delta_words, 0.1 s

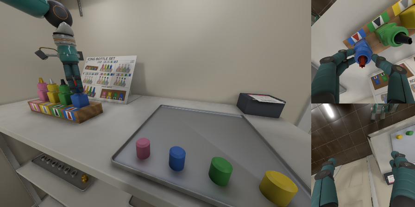R 429 -161 -66, 1 100 0, -78 0 63, 126, tips 0 -75 146, 12 74 147, -12 74 147. L -311 82 411, 1 100 0, -54 1 84, 36, tips 0 28 145, 12 -27 147, -12 -24 146. Base. Head 39 20. Camera 206, 0 34 94, 100 0 0

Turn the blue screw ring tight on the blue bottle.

R right 0i500500500m500500500 L right 0 ccw 28 open 1t500500500i500499500m500497500 B500500500
